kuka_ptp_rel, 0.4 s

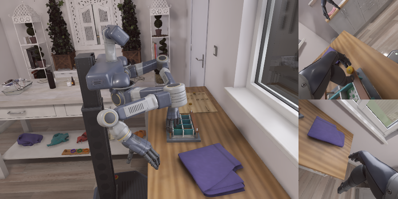R joints 45 101 89 111 -75 -115 -135, 139 -527 202, 0 0 -100, 96 -27 0, 96, tips 15 -12 123, 21 106 124, 4 106 125, -13 107 122, -28 104 102. L joints 6 96 -112 91 124 -35 -43, 342 -131 94, -1 -4 -100, 30 95 -4, 32, tips 15 -23 124, 23 -70 125, 6 -70 125, -10 -40 66, -21 -40 59. Torso joints 531. Base. Camera 113 -1178 755, 10 91 -40, 99 -13 -5

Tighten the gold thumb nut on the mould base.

R: PTP_REL {A1 0.07, A2 0.01, A3 -0.01, A4 0.01, A5 -0.03, A6 -0.05, A7 -0.07}
L: PTP_REL {A1 -0.07, A2 -0.27, A3 0.23, A4 -0.26, A5 0.08, A6 -0.48, A7 -0.54}
L: GRIP(30.6)
L: SET_thumb({thumb_x -0.3, thumb_y -2.2, thumb_z 0.0})
L: SET_index({index_x 0.0, index_y 2.0, index_z 0.0})
L: SET_middle({middle_x 0.0, middle_y 3.4, middle_z 0.1})
